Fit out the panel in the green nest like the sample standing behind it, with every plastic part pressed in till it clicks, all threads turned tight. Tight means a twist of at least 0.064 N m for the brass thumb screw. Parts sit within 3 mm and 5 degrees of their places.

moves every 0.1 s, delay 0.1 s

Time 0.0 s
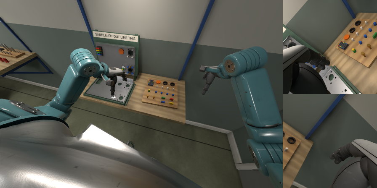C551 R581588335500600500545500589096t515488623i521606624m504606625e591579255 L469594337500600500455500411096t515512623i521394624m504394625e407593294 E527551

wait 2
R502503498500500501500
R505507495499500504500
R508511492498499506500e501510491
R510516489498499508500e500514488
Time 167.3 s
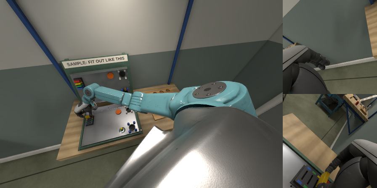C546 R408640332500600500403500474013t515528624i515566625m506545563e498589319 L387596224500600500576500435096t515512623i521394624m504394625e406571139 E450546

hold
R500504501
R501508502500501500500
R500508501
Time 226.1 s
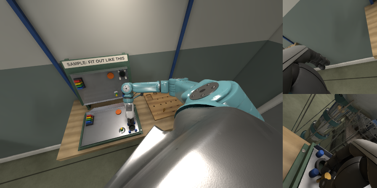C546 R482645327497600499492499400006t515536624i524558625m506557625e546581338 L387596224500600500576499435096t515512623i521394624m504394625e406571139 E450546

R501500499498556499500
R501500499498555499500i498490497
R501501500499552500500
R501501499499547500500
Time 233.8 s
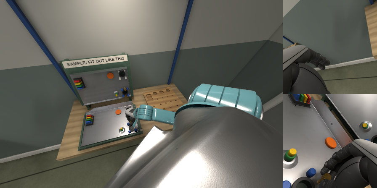C546 R482645326496600499442499581006t513535624i524556625m505557624e572603298 L387596224500600500576500435096t515512623i521394624m504394625e406571139 E450546

R499500499498557499500e440526459
R499500499498557499500t505517494m500494498e440516482
R499500500498553498500
R498500499499534498500
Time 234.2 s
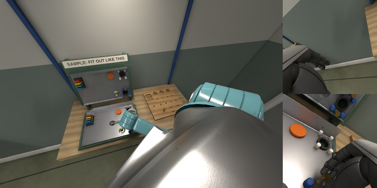C546 R482645326496600499530502595006t514535624i524556625m505556624e543616279 L387596224500600500576500435096t515512623i521394624m504394625e406571139 E450546

hold
R499500499
hold
Rt503511497i498492498m501497499
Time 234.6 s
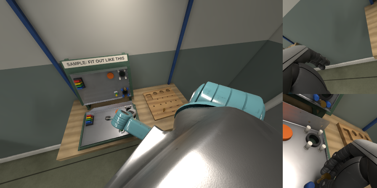C546 R482645326497600499540502592006t514535624i524557625m505556625e539616277 L387596224500600500576500435096t515512623i521394624m504394625e406571139 E450546

hold
Rt502506498i499496498m500498499
Rt500501500i500500499m499499500
R499500500500499500500t500499500m499500500
R499500500t500499500i500501500m500501500
R499500500500498501500t500498500i500502500m500502500
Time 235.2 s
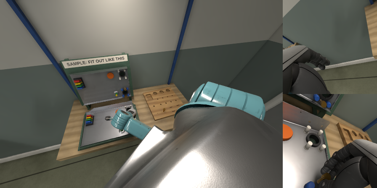C546 R482645326497600499540502592009t514534624i524558625m505557625e539616278 L387596224500600500576499435096t515512623i521394624m504394625e406571139 E450546

Rt500497500i500503500m500503500
R500500500500486500500t501495500i500508500m500508500e518498509
R500501500501464500500i500506500m501508500
R502501500502449500500
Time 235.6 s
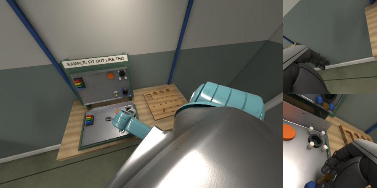C546 R481645326496600499531502595017t514531624i524562625m505562625e542616279 L387596224500600500576499435096t515512623i521394624m504394625e406571139 E450546

R502500499502445501500m501501500e562478540
R501500499501444501500
R500500500501444501500
R500499501501444501500
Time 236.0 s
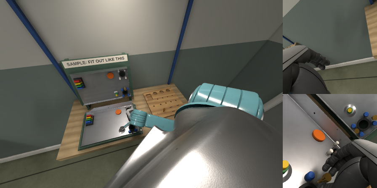C546 R482645326497600499446499584023t515528624i524566625m506566625e572602301 L387596224500600500576499435096t515512623i521394624m504394625e406571139 E450546

R501500500501444501500
R501500500501447501500
R501499501501453501500
R501499503501457501500
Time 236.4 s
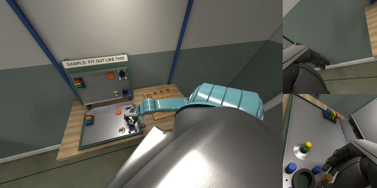C546 R482646325497600499404498528023t515528624i524566625m506566625e578585320 L387596224500600500576500435096t515512623i521394624m504394625e406571139 E450546

R501499504501460501500
R501499504501463500500
R500500502501463500500
R499500501500457500500
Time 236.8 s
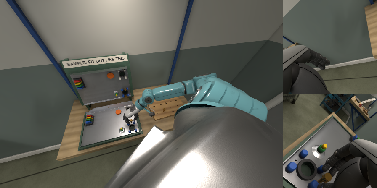C546 R482645327497600500405498469023t515528624i524566625m506566625e572572334 L387596224500600500576500435096t515512623i521394624m504394625e406571139 E450546

R499499500500449501500
R499499500501444501500
R499500500502443501500
R499500500502444500500
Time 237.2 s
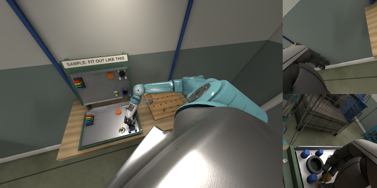C546 R482645327497600499449498414023t515528624i524566625m506566625e560578337 L387596224500600500576500435096t515512623i521394624m504394625e406571139 E450546

R499499500502446500500
R499499501501463500500
R499500500501484499500
hold
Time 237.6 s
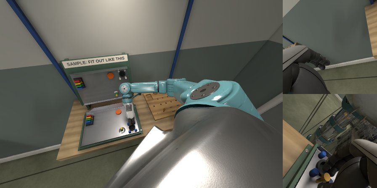C546 R482645327496600498518499402023t515528624i524566625m506566625e542582339 L387596224500600500576499435096t515512623i521394624m504394625e406571139 E450546

hold
Rt500501500i500498500m500499500
Rt500504500i500495500m500495500
Ri500495500
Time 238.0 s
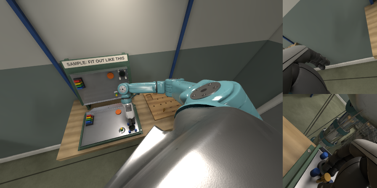C546 R482645327497600499521500402022t515529624i524565625m506565625e541582338 L387596224500600500576499435096t515512623i521394624m504394625e406571139 E450546

Rt500504500i500494500m500495500
Rt500503500i500494500m500495500
Rt500503500i500494500m500495500
Rt500503500i499499499m500495500
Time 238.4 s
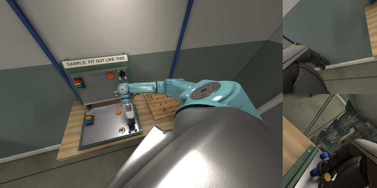C546 R482645327497600499521500402012t515533624i524559626m506560625e541582338 L387596224500600500576499435096t515512623i521394624m504394625e406571139 E450546

Rt500502499i499497499m500499499
Rt501509497i498494498m500497498
Rt501512496i498492498m499495497
R500500501500502500500
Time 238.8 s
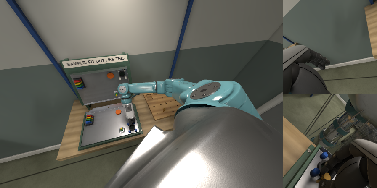C546 R482645327497600499521500402008t515535624i524557626m506558625e541582338 L387596224500600500576499435096t515512623i521394624m504394625e406571139 E450546

R500500501499519500500t501512496i499492497m500494497e516496501
R501500500499541500500
R501500500499553500500t502512496i498491497
R501500500498556500500t503514495m499493497
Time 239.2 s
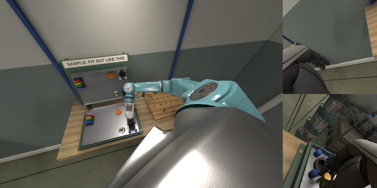C546 R482645327497600500482499402007t514535623i525557626m507557625e548580338 L387596224501600500576499435096t515512623i521394624m504394625e406571139 E450546

R501500500498556500500t503516495i497490497m499492497
R501501500498555500500i498490496
R501501500498550500500m500493497
R501501499498544500500e523491492
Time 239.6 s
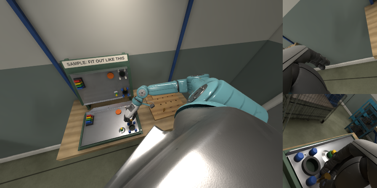C546 R482645327497600500416498445006t514536624i524557626m506557625e567574336 L387595224500600500576500435096t515512623i521394624m504394625e406571139 E450546

R500501498498541500500e521508482
R499500497498543500500e521529466
R499500497498546500500e517543454
R499501498499550500500t505516494
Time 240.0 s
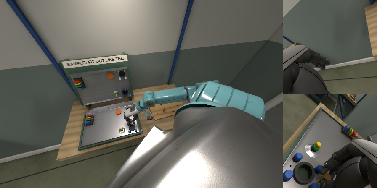C546 R482645326497600498400497505006t513535624i525556625m506557625e576578328 L387596224500600500576499435096t515512623i521394624m504394625e406571139 E450546

R499500499499554500500
R499500499499557500500
R499500499498557499500
R499500499498557499500
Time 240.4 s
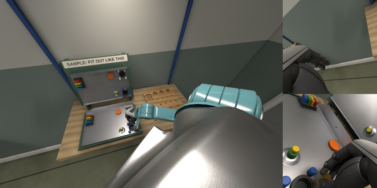C546 R482645326497600499442499581006t514535624i525556625m506557625e570605295 L387596224500600500576500435096t515512623i521394624m504394625e406571139 E450546

R499500499498557499500e441532447
R498500499498557499500e441520472
R498500499499557499500e440512486
R498500499499545499500t506517494
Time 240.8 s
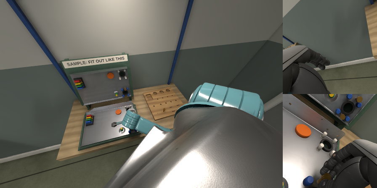C546 R482645326496600499521502598006t514535624i525556625m506557624e546615280 L387596224500600500576500435096t515512623i521394624m504394625e406571139 E450546

R498500499499523499500
hold
hold
hold
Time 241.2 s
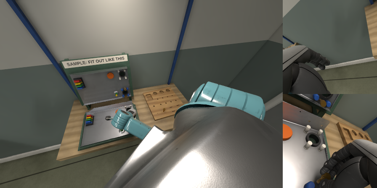C546 R482645326497600499541502591006t515535624i525556625m506557624e539616278 L387596224500600500576500435096t515512623i521394624m504394625e406571139 E450546

R498500499500499500500t502509498i498495499m500497499
Rt499500500i500499500m500499500
R499500500t500499500i500501500m500501500
R499500500500498500500t500498500m500501500
R499500499500497500500t501498500i500502500m500502500
